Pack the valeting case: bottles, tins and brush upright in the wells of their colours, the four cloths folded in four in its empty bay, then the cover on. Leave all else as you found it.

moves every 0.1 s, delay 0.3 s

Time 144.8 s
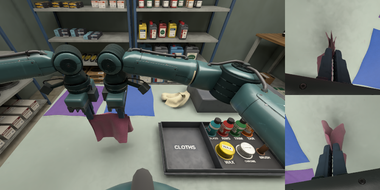C540 R484587325500600501501501400004e559542312 L456585323500600501498499600005e390531289 E500540

R543498515505500500500 L543497516505500499500e535492522
R543498515505500500500 L543498517506500499500e536494520
R543498515505500500500 L542498517506500500500e537496518
R543498515505500499500 L543498517506500500500e539497516
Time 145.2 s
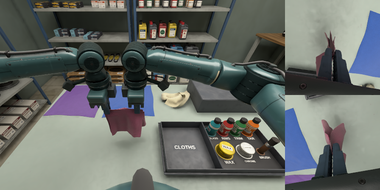C540 R501586331500600508502508400004e575542310 L472585330500600507499493600005e404529300 E500540

R543498515505501499500 L543498517506500500500e541497514
R543499515505501500500 L543499515505501500500e542500512
R543500515504500500500 L543500515504501500500e541500509
R544501515503500500500 L543501514504500499500e543501507
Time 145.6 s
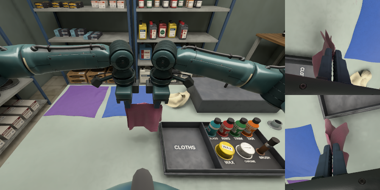C540 R519586338500599515501515401004e591542305 L491584337500599515498485599005e422528307 E500540

R544501514503500500500 L543501514504500499500e543501504
R544501514503500500500 L543501514503500500500e544502501
R543501514503500500500 L543500515503500500500e547504499
R542503514503500499500 L542502514504500500500e546504496
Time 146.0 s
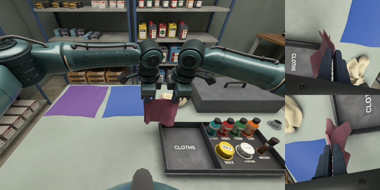C540 R538586344500598520501520402004e605542296 L510584344500598521499479598005e440528310 E500540

R537509511503500499500 L536508511e539507494
R529515508 L528515508503500500500e531510494
R518522502501500500500 L518522503
R509526496 L510526496
